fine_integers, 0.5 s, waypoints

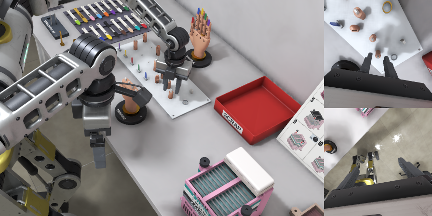R 296 -274 1157, 0 0 -100, 0 -100 0, 110. L 518 186 854, 0 0 -100, 90 -43 0, 32. Base. Camera 334 -767 1758, 11 68 -72, 99 -10 6
29589,-27393,115684,-31410,23,-11,11000,51847,18569,85363,-26538,-16762,28,3218,0,0,0

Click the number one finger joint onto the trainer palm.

29594,-27393,115680,-31410,22,-10,11000,51794,18625,82681,-26677,-16694,-4,3219,-11,-6,0
